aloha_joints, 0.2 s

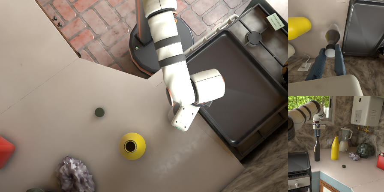R joints -47 143 53 -25 76 137, 497 -381 296, 0 1 -100, -36 93 1, 30. Torso joints 929. Camera 510 -570 1030, -15 12 -98, 62 78 0
[-0.818, 2.493, 0.927, -0.436, 1.319, 2.386, 0.32, 0.929]

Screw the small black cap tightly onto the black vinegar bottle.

[-0.797, 2.494, 0.958, -0.458, 1.304, 2.405, 0.73, 0.929]
